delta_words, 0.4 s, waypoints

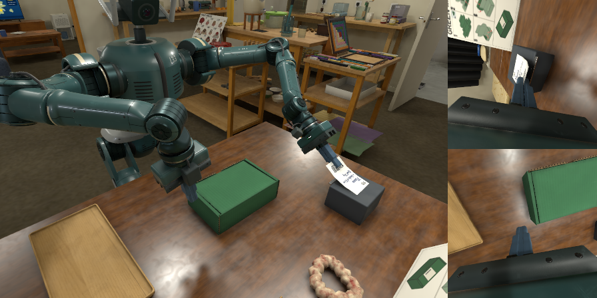R -65 414 445, 14 98 14, 76 -20 62, 0. L 342 454 633, 54 55 -63, -37 83 41, 0. Base. Camera 1314, 1 54 84, 100 -2 0

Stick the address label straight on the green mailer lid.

R down 1 L left 34 up 62 away 16 tipaway 0 open 1 B500500500
